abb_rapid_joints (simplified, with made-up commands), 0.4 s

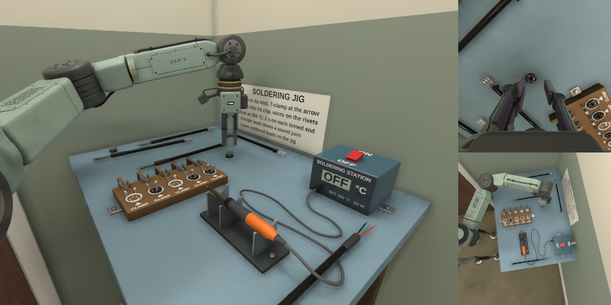R joints -58 102 80 87 -102 -101 9, 760 131 49, 0 0 -100, -64 -77 0, 36. Torso joints 523. Base. Camera 325 -343 283, 62 68 -38, 74 -68 0
MoveAbsJ [-58.4,102.1,80.1,86.8,-101.7,-100.6,9.1], v10, fine, tool0;
g_MoveTo 36.0;
Set_torso [523.1];
Set_base [0.0,0.0,0.0];

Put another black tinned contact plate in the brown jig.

MoveAbsJ [-58.5,100.1,81.2,88.0,-99.9,-99.2,8.1], v60, fine, tool0;
g_MoveTo 0.0;
Set_base [0.1,0.2,0.0];
